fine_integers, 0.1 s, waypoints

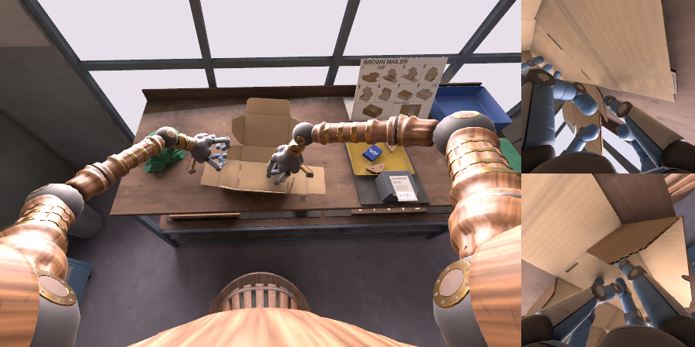R 625 -95 30, 0 27 -96, -2 96 27, 0, tips 0 27 160, 31 5 189, -1 35 190, -30 4 189. L 738 141 36, 17 -72 -67, -15 65 -74, 15, tips 0 1 179, 34 0 132, 0 -34 132, -34 0 132. Base. Head -2 59. Camera 104 -2 909, 52 -2 -86, -3 -100 0
62502,-9509,3015,254,-31099,-4253,0,0,2728,15987,3114,480,18933,-73,3533,18955,-2991,398,18883,73841,14088,3603,-3108,27730,-12309,1535,0,69,17934,3433,-32,13227,7,-3427,13215,-3427,1,13223,0,0,0,-308,10235

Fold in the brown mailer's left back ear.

62162,-9346,1794,207,-31093,-4158,45,0,2928,15887,4187,420,19147,-73,3298,18951,-2367,-251,18664,72544,13781,5309,-2421,28180,-12000,1472,0,-29,17815,3443,-36,13219,10,-3413,13199,-3469,-14,13214,-5,10,-6,-306,10229
